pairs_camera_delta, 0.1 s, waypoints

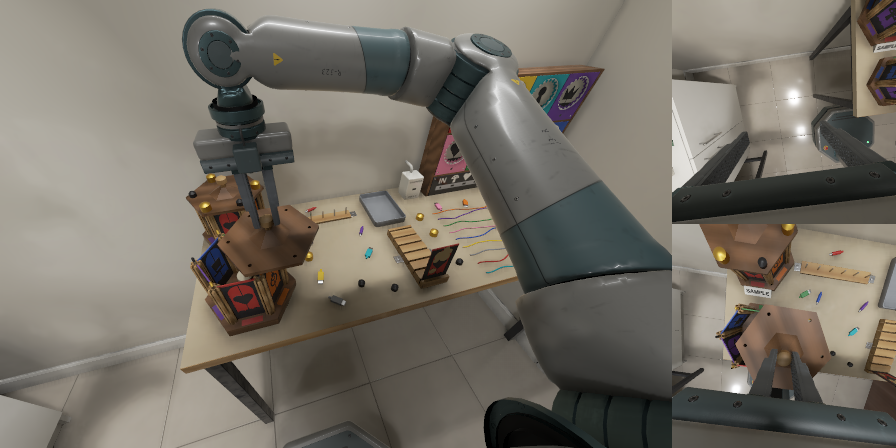R -131 -11 449, 0 74 67, 96 -18 20, 25. L -625 65 271, 0 74 67, 96 -18 21, 128. Base. Head -16 42. Camera 527, 0 -74 -67

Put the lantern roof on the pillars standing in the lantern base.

R: position x=-20 y=+0 z=+0 rotation rx=-0.5 ry=+0.3 rz=+0.1 grip=-25 | L: position x=+0 y=+0 z=+0 rotation rx=+0.0 ry=+0.0 rz=+0.1 | base forward=+0 left=+0 turn_left=+0.0 | head pan=+0.3 tilt=+0.0
